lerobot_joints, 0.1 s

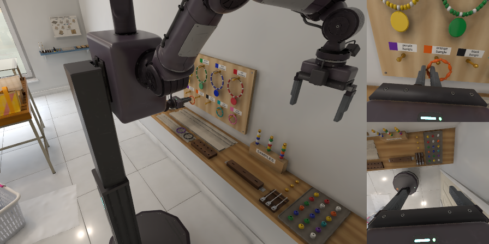R joints 4 139 -12 99 -74 47 100, 369 -506 522, 0 0 -100, 0 -100 0, 110. L joints 0 2 33 70 -35 15 -9, 587 391 158, 100 0 -3, 0 -100 0, 11. Torso joints 881. Base. Camera -214 -731 793, 48 71 -51, 82 -57 -2
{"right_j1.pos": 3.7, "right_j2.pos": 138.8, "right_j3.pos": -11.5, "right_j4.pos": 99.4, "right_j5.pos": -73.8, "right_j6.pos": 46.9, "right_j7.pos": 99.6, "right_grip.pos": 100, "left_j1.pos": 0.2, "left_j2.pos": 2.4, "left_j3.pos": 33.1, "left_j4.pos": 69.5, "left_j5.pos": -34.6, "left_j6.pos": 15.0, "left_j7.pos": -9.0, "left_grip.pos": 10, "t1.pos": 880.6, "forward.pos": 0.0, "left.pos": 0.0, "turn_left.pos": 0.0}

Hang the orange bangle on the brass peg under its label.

{"right_j1.pos": 3.5, "right_j2.pos": 138.8, "right_j3.pos": -11.4, "right_j4.pos": 99.3, "right_j5.pos": -73.7, "right_j6.pos": 47.0, "right_j7.pos": 99.7, "right_grip.pos": 100, "left_j1.pos": 1.8, "left_j2.pos": 2.9, "left_j3.pos": 32.5, "left_j4.pos": 67.6, "left_j5.pos": -34.0, "left_j6.pos": 15.0, "left_j7.pos": -9.3, "left_grip.pos": 0, "t1.pos": 880.6, "forward.pos": 0.1, "left.pos": 0.0, "turn_left.pos": 0.0}
